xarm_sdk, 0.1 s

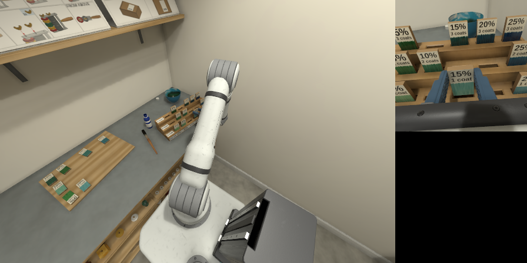R 389 -506 942, 92 -19 -33, -20 -98 1, 39. Base. Camera -32 87 1574, 37 -53 -76, -82 -57 0
arm.set_servo_cartesian([388.9, -505.7, 942.4, 178.9, -70.5, -10.3])
arm.set_gripper_position(302)
base.move(0.0, 0.0, 0.0)

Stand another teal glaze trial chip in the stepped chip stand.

arm.set_servo_cartesian([389.7, -505.2, 939.1, 180.0, -70.9, -11.4])
arm.set_gripper_position(7)
base.move(0.0, -0.1, 0.0)
